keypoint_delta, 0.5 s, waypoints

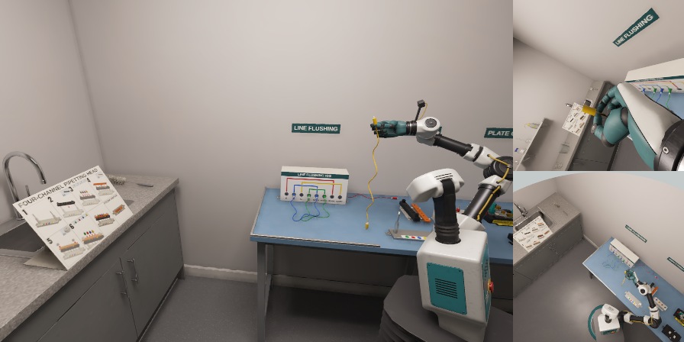R 510 211 1138, -94 -2 -34, -34 17 93, 0, tips 18 36 106, 19 54 108, 7 44 67, -10 41 60, -22 40 54. Base. Camera 746, 0 34 94, 100 0 0

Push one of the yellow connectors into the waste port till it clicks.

R462594524508570503508571512t501505498i501495498m500501498r500501498l501501498 B500500500
